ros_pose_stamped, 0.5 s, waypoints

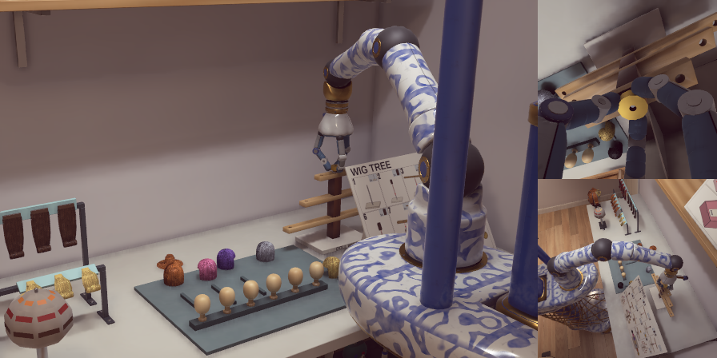R 619 -210 215, -1 1 -100, -81 -58 0, 22, tips 0 -15 144, 25 -1 145, -6 16 143. Base. Camera -736 964 747, 78 -55 -30, -58 -82 1
pose: {position: {x: 0.6194, y: -0.2098, z: 0.2153}, orientation: {x: -0.890, y: 0.456, z: 0.005, w: 0.001}}
gripper: {position: 0.0216}
thumb: {thumb_x: 0.0000, thumb_y: -0.0150, thumb_z: 0.1440}
index: {index_x: 0.0247, index_y: -0.0012, index_z: 0.1455}
middle: {middle_x: -0.0056, middle_y: 0.0157, middle_z: 0.1428}
base: {forward: 0.0000, left: 0.0000, turn_left: 0.000}

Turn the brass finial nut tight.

pose: {position: {x: 0.6211, y: -0.2131, z: 0.2168}, orientation: {x: -0.970, y: 0.245, z: 0.001, w: 0.002}}
gripper: {position: 0.0000}
thumb: {thumb_x: 0.0000, thumb_y: -0.0003, thumb_z: 0.1393}
index: {index_x: -0.0069, index_y: -0.0040, index_z: 0.1346}
middle: {middle_x: 0.0071, middle_y: -0.0040, middle_z: 0.1338}
base: {forward: 0.0002, left: -0.0001, turn_left: 0.000}
